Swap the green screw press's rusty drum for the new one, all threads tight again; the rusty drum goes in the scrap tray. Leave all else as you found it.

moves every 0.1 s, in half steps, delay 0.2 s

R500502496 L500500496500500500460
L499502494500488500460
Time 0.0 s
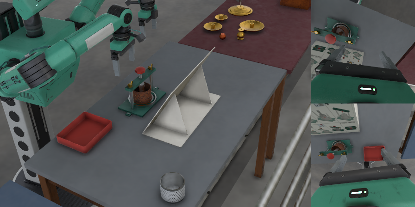C537 R462725599500600501460501409110e399684530 L480740700500600501541499591110e436686781

R500500502500500500460 L501506488500468500460
R501508510500510500460 L502512476500442500470
R500518526500524500460 L503516466500418502500
R495530550500544500460 L504518462500404502500
R495544572500562500476e527474555 L504518460500400500500
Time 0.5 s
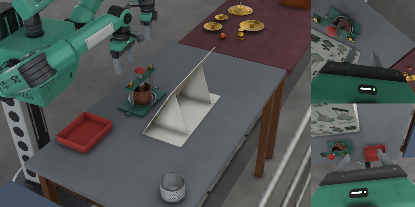C537 R461727602500600500452500412070e401683532 L480743696500600501500499600046e436679776

R496550582500572500500e530470565 L504518460500400500500
R496552586500576500500e531472573 L504518458500400500500e509472463
R496552586500576500500e531474577 L504522458500402500500e526502480
R496552586500576498500e530474583 L506528462500406500500e533514489
R496554582502570498500e528478583 L505536470500422500500e533518493
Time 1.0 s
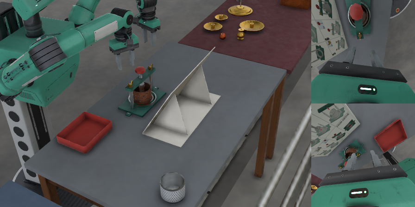C537 R460740625500600499408499460046e408676548 L480748686499600501419499558046e439668763

R495558572502562498500 L502548476500446500500e532522499
R497560552502550498500 L501550484498468498500e524518500
R499558534502532500500 L501542492498484500500e514512501
R499550516502516500500 L499530494e508510505
R500540504500508500500 L500522496e505512507
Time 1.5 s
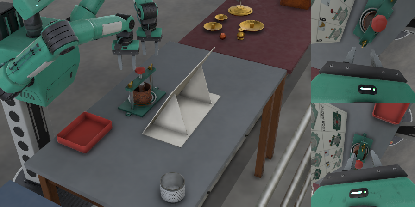C537 R459755643500600500401500511046e414673565 L481759681500600500401500516046e447671758

R502530500 L502512496e503510508
R502522498 L502506498e501508508
R500514498 L502504498e499506510
R500506498 Le497506510
R500504498
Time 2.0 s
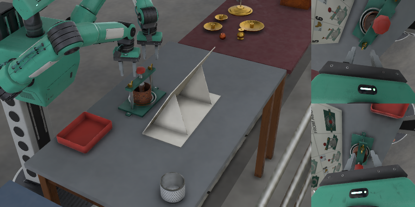C537 R459763644500600500401500515046e417675567 L481763681500600499401500516046e448671758

hold
L500500496
R502500496
hold
hold
hold
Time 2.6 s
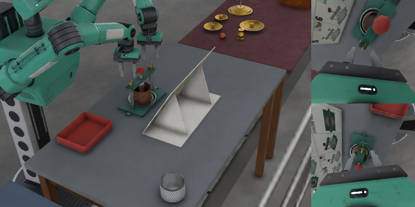C537 R459763644500600500401500515046e417676567 L481763681500600499401500516046e448671758

R503502494 L503502494
hold
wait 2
R500504498 L500504498
R502516496 L498516498
R504532496 L496532498502498500500
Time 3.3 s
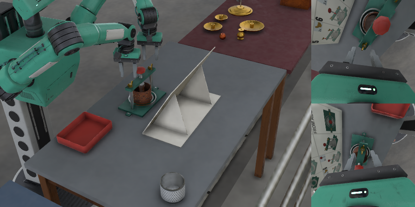C537 R459763644500600500401500515046e417676567 L481763680500600499401500516046e448671757

R504546498 L496546498e516516501
R504552496 L496552498e523530510
R502544498 L498544498e525536516
R502532498 L500530498e516530518
R500518496 L500516496e507518513
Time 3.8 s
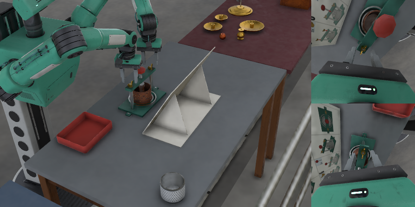C537 R460773644500600500401500515046e421680568 L480773681500600500401500515046e454676756

R500508496 L500508496e501510510
Le499508510
R502502498 L502502498500498500500
hold
R500502498500500500460 L502502496500500500460
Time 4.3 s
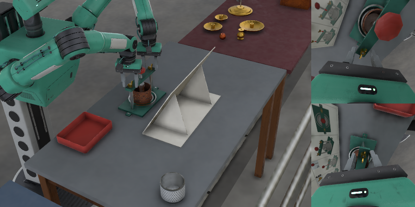C537 R460776644500600500401500515046e422681569 L480776681500600500401500515046e455678757

R500502496500500500460 L500502496500500500460
R500502496502500500462 L500500498500500500460
L500500498500500500479
R502500496500492500500 L502500498500494500500
R502500496500454500500 L502500498500454500500
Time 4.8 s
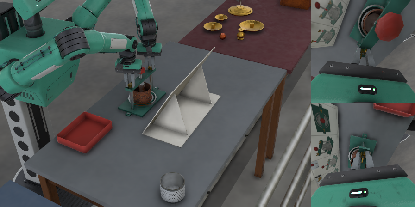C537 R460777644500600500401500515016e422682568 L480776680500600500401500514016e455678757

R502500496500412500500e517532488 L502500498502412500500e494494501
R502500496500394500500 L500500498502394500500e497500506
R502500498500396500500 L500500498500394500500e499508512
R502500498502414500500 L500500498500412500500
R500500496502436502530 L498500498500436502530e495504508
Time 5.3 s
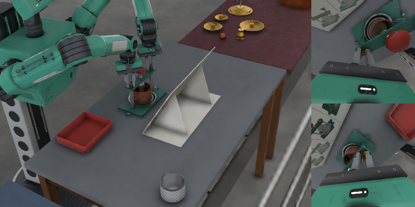C537 R460777644500600500412500452016e425689563 L480776681500600499412500452016e455676756

R500500496500464500500 L498500496502466502500e501512512
hold
R500502500 L502502498500498500500
L502502498
hold
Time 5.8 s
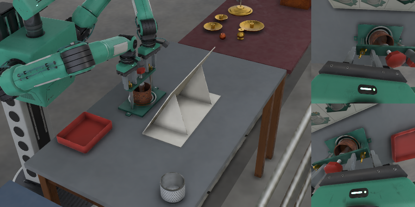C537 R460776644500600500438500421046e426693561 L480776680500600500438500421046e455677756

hold
R478490500 L524488496
R454482500 L546480498
R453486488 L547486510
R465496471 L538496526
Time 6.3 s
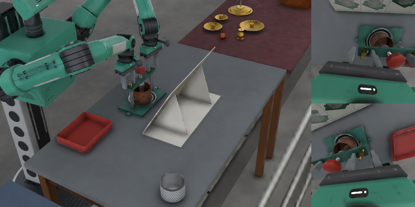C537 R455774644501600500438500421046e425691561 L485774680500600500438500421046e455677756

R484500460e486492475 L519500534
R502500456500500502500e488498475 L498500538
R520500458e496506484 L479500536
R535502465e501510490 L467500527
R544502484 L461502510
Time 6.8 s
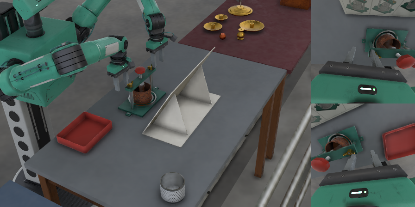C537 R452773636500600500438500421046e420689552 L488773689500600499439499421046e451681765

R544500502 L459502490
R534500523 L469500471
R521500536 L482500458
R496502538 L504500456
R475502534 L526500462
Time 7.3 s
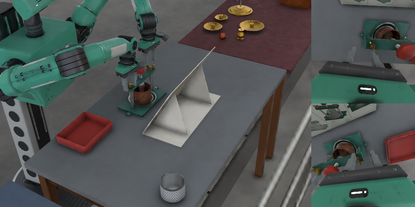C537 R461773638500600500438499421046e424692557 L479773687500600500438500421046e450678763

R462502523 L541500472
R457502512e497484514 L546500482
R461500488e490484497 L540500506
R471500469e486490479 L532500527
R490500459e488498473 L513500537
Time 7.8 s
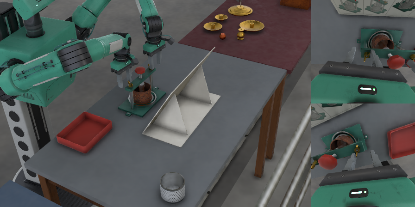C537 R452773643501600500438500421047e423689559 L488773682500600500438499421047e455677757

R510500455e492506475 L490500539
R528502460e498510484 L473502534
R539502469e503510494 L464502523
R543500490500500500500 L459500504502500500500
R541500512 L461500482
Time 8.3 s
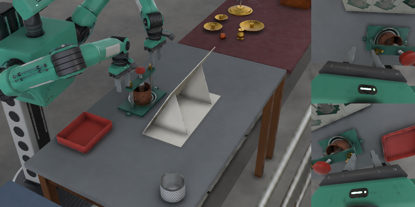C537 R455773634500600500438500421046e420690551 L485773691500600499438500421046e449681767

R527500529 L473500465
R513502537 L490500457
R491502537 L512500457
R471502531 L532500463
R458500518 L542500476
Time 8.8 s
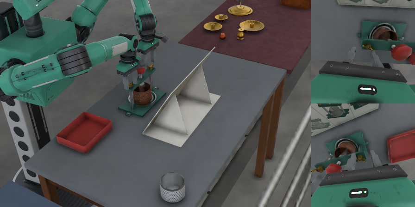C537 R460773641500600500438500421046e425692559 L480773684500600500438500421046e451676760

R455500504e493482507 L545500492e516518503
R463500483500498500500e487484491 L539500516500498500500
R475502466e486492477 L527500533
R496502455e488500473 L505500537
R518500455 L483500535
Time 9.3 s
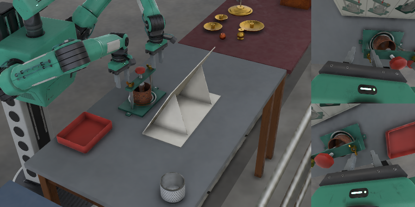C537 R451773641501600500439500421046e422688556 L490773685500600500439499421047e454679760

R534500463 L467502529
R543500474 L460502522
R544502498 L460500500
R536502519500500500500 L466500475
R521500532 L482500460
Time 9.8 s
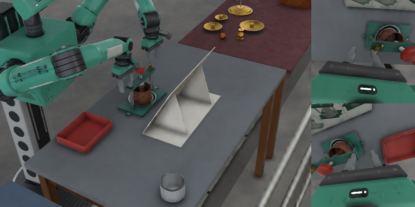C537 R459773634500600500439500421046e421691552 L482773691500600500439500421046e448681768

R504500539 L498500454
R482502539e510490539 L518500457
R467502529e503484530 L533500467
R457502514 L544500482
R458500494 L546500502
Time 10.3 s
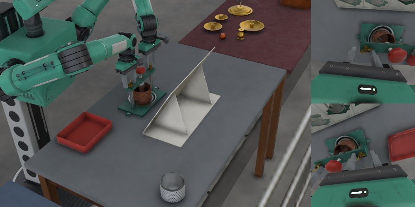C537 R458773643500600499439500421046e424690560 L483772682500600500439500421046e453676757

R466500475 L536500521
R479500462 L521500534
R502502456 L498502538
R524502460 L477502534
R539500469 L462502525
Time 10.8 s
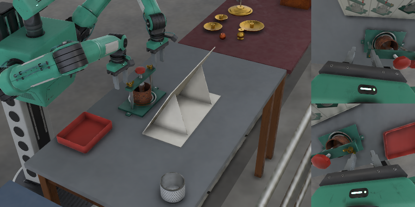C537 R451773637500600500439500421046e421689553 L489772688500600500439500421046e452680762

R546500480500500500500 L457500514
R544500502e516504526 L461500492
R534502523e520500542 L469500471
R515502536 L488500459
R494502540 L508500455
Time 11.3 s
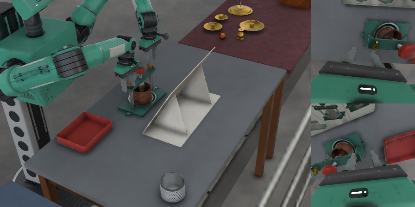C537 R461773636500600500440500420045e423691554 L479772689501600500439500421046e448679766

R475500536 L526500458
R469502527502502500500 L533502467
R493512513500516500500 L510512483498514500500
R520518502500530500500 L482518494498530500500
R522514498500530500500 L480514498500530500500e502522522
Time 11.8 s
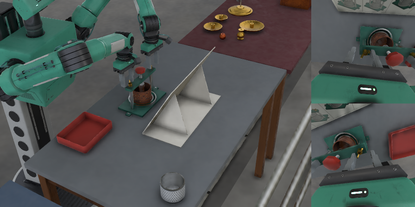C537 R457774644500600500435500424046e425690561 L483773681500600500436500423046e454677757

R510508497502522500500 L490506497500524500500
R504502496502512500500 L496502498500514500500
R502500496500504500500
hold
R500502496 L502502496
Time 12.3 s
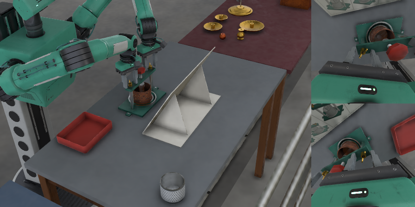C537 R460775644500600500423500436046e425691562 L480775681500600500423500436046e455679759

R500502496500500500460 L502502496500500500460
R500502496500500500460 L502500496500500500460
R500502498500500500460 L500500498500500500460
R500502498500500500475 L500502498500500500477
hold
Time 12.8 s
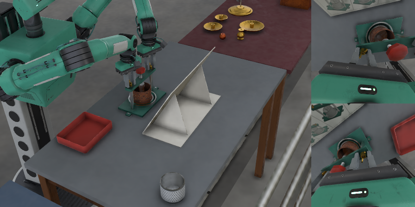C537 R460775644500600500423500436016e425691562 L480775681500600499423500436016e455679759

hold
R500500498
R500498498 L500498498
R502494498 L500496498
L500494496
R500498498
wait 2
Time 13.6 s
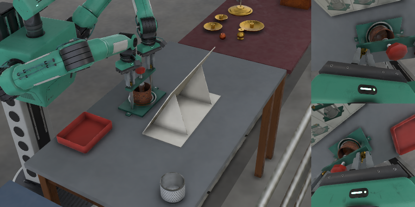C537 R460774644500600500423500436016e425690562 L480774681500600499423500436016e454679759

R500490498e499490510 L500490498
R500480496e495484510 L502480498
R501468492500498500500 L502468500
R499464484500494500500 L507464507502498500500
R494478457502484500500 L521478530502496500500
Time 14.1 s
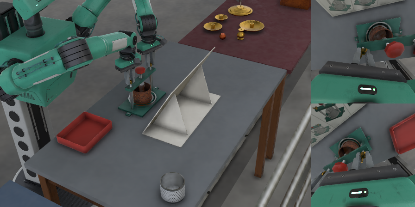C537 R460770644500600500424500435016e424688562 L480770681500600499423500436016e453678760

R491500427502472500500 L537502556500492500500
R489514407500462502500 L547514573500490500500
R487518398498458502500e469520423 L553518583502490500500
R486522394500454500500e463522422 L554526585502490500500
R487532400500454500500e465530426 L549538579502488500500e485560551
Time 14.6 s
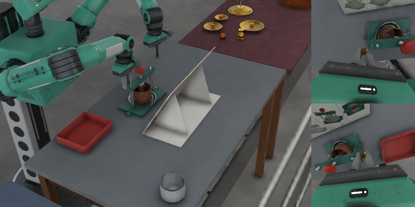C537 R457769625500600500444500417016e416691543 L490769697500600499428499431016e447686773

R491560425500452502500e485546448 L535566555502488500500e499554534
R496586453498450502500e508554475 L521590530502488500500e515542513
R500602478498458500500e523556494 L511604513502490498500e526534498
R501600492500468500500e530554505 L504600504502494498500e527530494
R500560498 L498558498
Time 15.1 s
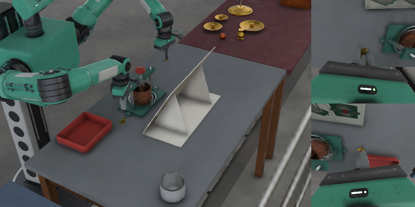C537 R455787608500600500485500401000e412704529 L498788710500600500435499424016e449697778

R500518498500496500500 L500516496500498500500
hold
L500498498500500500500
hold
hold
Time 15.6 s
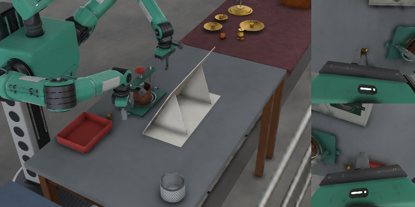C537 R455795608500600500493500400000e414708529 L498795710500600500437500423016e452699777

R489498513500496504540 L500518498
R475496530501490508540 L500538498
R462496547501486514540 L502554498
R454498558501482516530 L502560498
R452502560500482518500 L500550498
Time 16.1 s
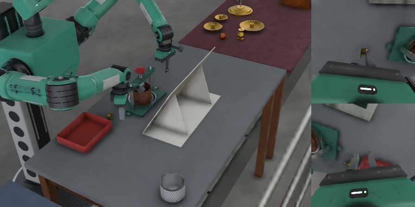C537 R450794614494600500499500400046e418709533 L498802710500600500437500423016e455701776

R453506556500482518500e539506558 L500534498
R460510546499484514500 L500520496
R466512539499488512500 L500512496500500500530
R475512530499492510500
R484510521499492508500
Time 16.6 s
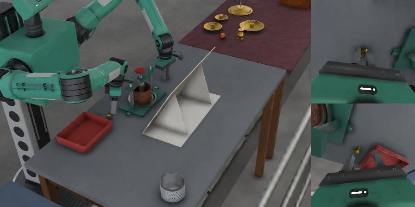C537 R438796629480598497515500401057e426711545 L498811710500600500437500423030e458703773

R489506513
R491506509500498504500
R495504506500498502500
hold
hold
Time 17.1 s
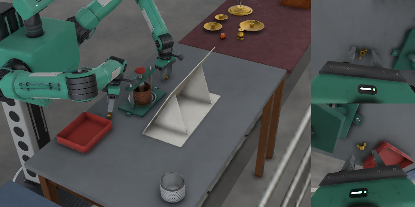C537 R435797633476597495519500402057e429713550 L498811710500600500437500423046e458703773

R500502498
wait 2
R500516498 L500480498
R500534498 L500452498
R500548498 L502422496
R500552498e514526517 L500402496
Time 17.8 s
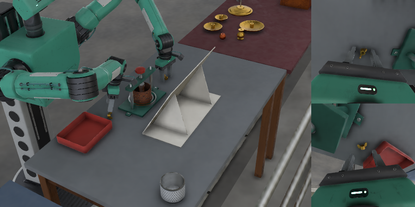C537 R434800634476597495519500402057e430715550 L498808710500600500437500423046e456701775

R500544498e512520517 L500392496502498500500
R500532498e509516513 L502390496502496500522
R500520498e507510513 L502392496500496502500
R502510498500500500460 L501392494500496502500
R502502498500500500460 L495394486500494500500
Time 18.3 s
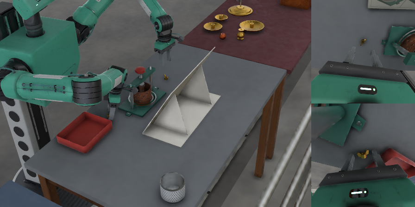C537 R434811634476597495519500402057e432720552 L498780710500600500438500422058e446694779

R500502496502500500460 L487400471502494500500
R500502496502500500490 L473418447502494502500
R500504498500500502487 L461440426500494502500e499458470
L452464413500494500500e506458460
R500498498500500500500 L446482407500494500500
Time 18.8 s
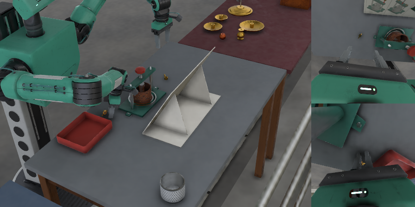C537 R434811634476597495519500402027e432721552 L493754702500600500442500418068e441681774

R500484496502500496500 L445492400
R500466496503504490500 L445494400498496502500e516460441
R500446496504510478500 L447496405498494502500e529486452
R503432494505514466500 L448500411498494500500e546512464
R507440485503522464500 L459516426e553528475
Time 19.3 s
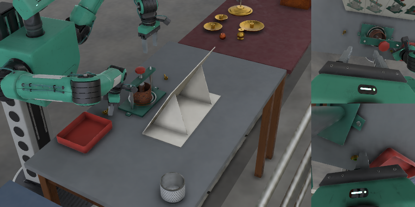C537 R434806634481598497517500401000e429714549 L478750677500600501446500416068e446668756

R513458471503530468500 L471532445498498502500e552536481
R518480457501536472500 L485540466500498502500e545540492
R523494446498540476500 L494538483e528530501
R525500442498542478500 L499530492
R525500442496542478500 L500520496
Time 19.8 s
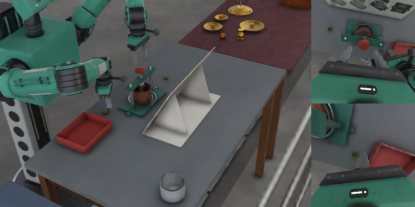C537 R437794627511599499490500400000e420700542 L469756663500600501448501414068e458675748

R524500440492542477500 L500514496
R524500440490542479500
R522500438490542479500 L502504498
R522500438488542481500
R522498438486542481500
